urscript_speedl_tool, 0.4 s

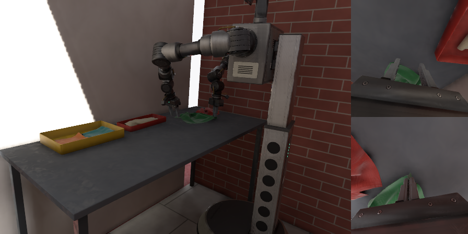R 303 414 1719, -1 100 0, 53 0 -85, 2. L 14 383 1563, 27 93 26, -70 0 71, 49. Base. Camera 448, 1 25 97, 100 -4 0

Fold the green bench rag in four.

speedl(in_tool([-0.003, 0.000, 0.000, 0.00, 0.00, 0.00]), a=5) # right
rq_move(255) # right
speedl(in_tool([0.000, 0.000, 0.000, 0.00, 0.00, 0.00]), a=5) # left
rq_move(141) # left
set_base([0.000, 0.000, 0.000])
